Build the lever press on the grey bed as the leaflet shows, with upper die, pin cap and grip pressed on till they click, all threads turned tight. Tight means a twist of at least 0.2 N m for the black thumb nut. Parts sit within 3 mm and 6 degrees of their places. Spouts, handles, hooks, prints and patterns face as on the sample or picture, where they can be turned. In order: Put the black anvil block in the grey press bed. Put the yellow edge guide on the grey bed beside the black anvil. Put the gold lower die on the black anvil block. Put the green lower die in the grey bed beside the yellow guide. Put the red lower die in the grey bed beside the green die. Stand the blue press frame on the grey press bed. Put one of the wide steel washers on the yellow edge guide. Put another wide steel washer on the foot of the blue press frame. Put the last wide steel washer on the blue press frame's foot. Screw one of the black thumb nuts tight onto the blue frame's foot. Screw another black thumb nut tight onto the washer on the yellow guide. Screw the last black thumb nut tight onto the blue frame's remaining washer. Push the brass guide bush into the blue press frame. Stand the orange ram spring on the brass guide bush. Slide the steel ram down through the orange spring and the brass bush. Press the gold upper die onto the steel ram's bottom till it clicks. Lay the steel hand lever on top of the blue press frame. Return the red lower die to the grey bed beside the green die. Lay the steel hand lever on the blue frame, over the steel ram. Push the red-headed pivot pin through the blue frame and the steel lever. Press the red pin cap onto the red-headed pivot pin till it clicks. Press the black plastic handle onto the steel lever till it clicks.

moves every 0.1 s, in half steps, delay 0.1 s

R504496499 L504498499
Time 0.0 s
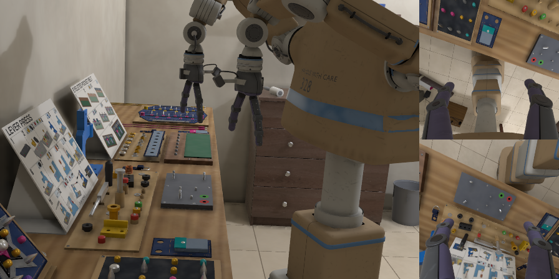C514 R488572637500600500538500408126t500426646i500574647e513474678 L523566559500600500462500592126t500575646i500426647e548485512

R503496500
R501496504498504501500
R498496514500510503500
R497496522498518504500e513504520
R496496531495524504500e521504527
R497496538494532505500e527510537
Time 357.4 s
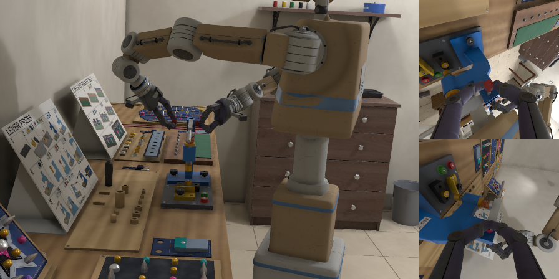C514 R497584658446521419502403474000t500494645i500504645e567559760 L473583656557571542498450587012t500514645i500486646e486516600

L505498496
hold
L506498495
L507498492
L507498492
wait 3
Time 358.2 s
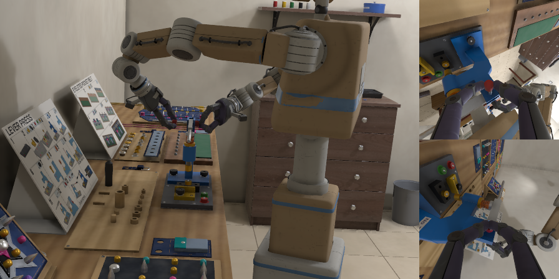C514 R497584658446521419502403474000t500494645i500504645e567559760 L474583655557571542498450587012t500514645i500486646e485516599

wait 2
L506498498
L509498498500498500500
L513498497500496497500
L515498496500494497500
L515498496500494497500e494506479
L516498498e494502479
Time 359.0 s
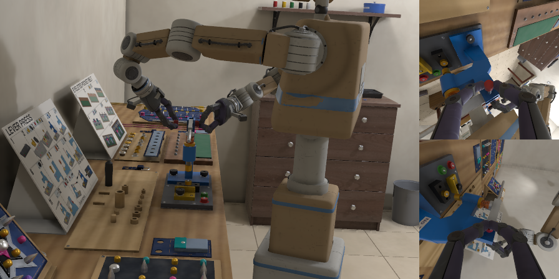C514 R497584658446521419502403474000t500494645i500504645e567559760 L475583655556570544495450587012t500514645i500486646e484517596

L516498498e495502484
L516496498e496502488
L516496498500498497500
L515496496
L515498496500500500500
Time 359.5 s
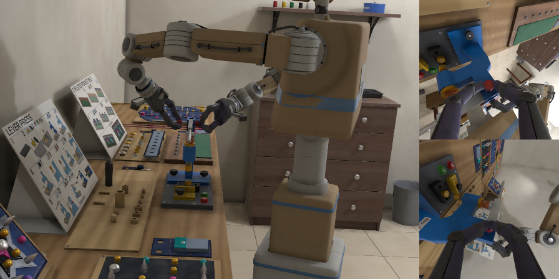C514 R497584658446521419502403474000t500494645i500504645e567559760 L478583655557569545492450586012t500514645i500486646e483517591

L516498498
L516498498
L516498498e494498487
L516496498t500491496i500514494
L513496497t500495498i500509497
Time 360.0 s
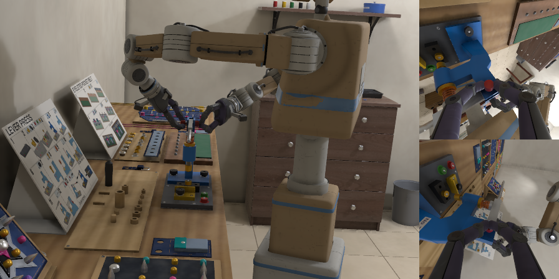C514 R497584658446521419502403474000t500494645i500504645e567559760 L481583655557569544493450587012t500514645i500486646e482518588

L510498497
L509498498t500493498
Lt500491497i500512496
R503498498 L504496499t500490496i500514494
L504498499t500489496i500515494
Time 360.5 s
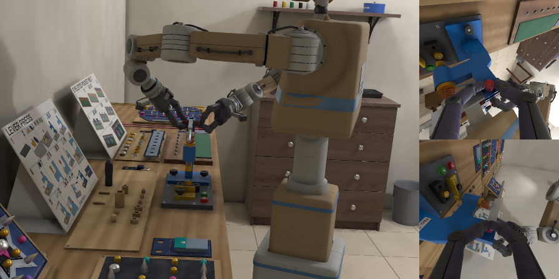C514 R497584658446521418502403474000t500494645i500504645e567559760 L481583655556569545493450586012t500515646i500486646e482518585

hold
hold
R502496499
hold
Lt500491497i500513495
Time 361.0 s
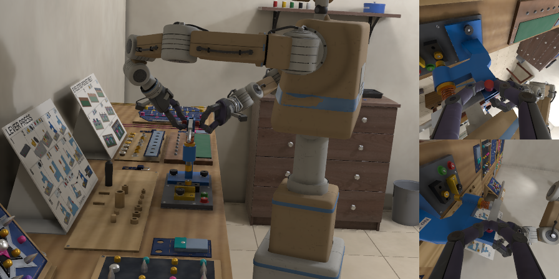C514 R497584658446521419502403474000t500494645i500504645e567559760 L481583655557569545493450587012t500515646i500486646e482518586

Rt500515492i500478487 Lt500496498i500505498
Rt500509496i500486493 L503498498t500497499i500504499
Lt500497499i500503499
Rt500507497i500489495 Lt500497499
R502498499
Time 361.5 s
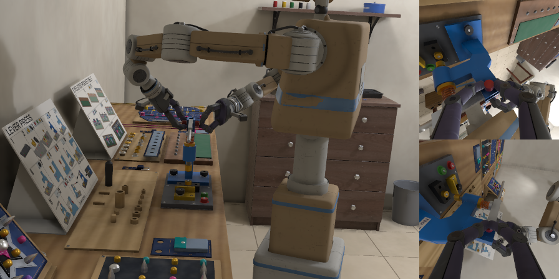C514 R497584658446521419502403474000t500493645i500505645e567559760 L481583655557569545493450586014t500515646i500485646e482518586

Rt500508496
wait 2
Rt500510495i500485492
Rt500513494i500482491
Rt500514493i500480489 L504496499
Rt500516491i500477486
Rt500517491i500475485
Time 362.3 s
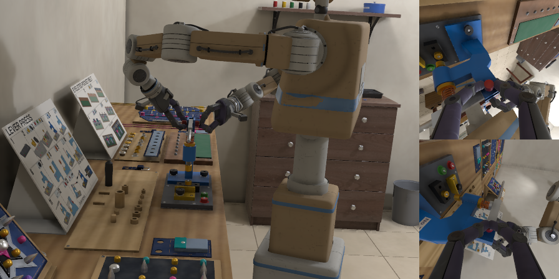C514 R497584658446521419502403474000t500494645i500505645e567559760 L481583656557569545493450586014t500515646i500485646e482518586

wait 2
Lt500498499i500503499
Lt500499500i500501500
Lt500501500i500499500
Lt500504500i500496500
Rt500514492i500479488 Lt500505500i500495500
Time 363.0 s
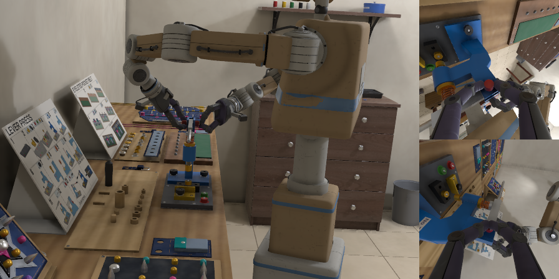C514 R497584658446521419502403474000t500494645i500504645e567559760 L481583656557569545493450586016t500516646i500484647e482518586

Rt500508496i500488494
Rt500508497
Li500497500
L503498498
Rt500510495i500487493 L496498498
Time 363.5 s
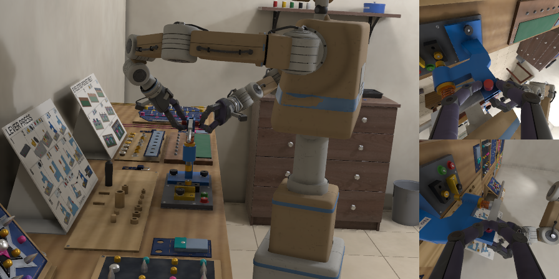C514 R497584658446521419502403474000t500493646i500505645e567559760 L481583656557569545493450586025t500521646i500480646e482518586

Rt500512494i500483491 L487498500
Rt500514493i500480490 L477498500t500501500
Rt500516491i500478487 L474498500
Rt500518490i500475485 L484498500
Rt500519489i500473483 L498498497
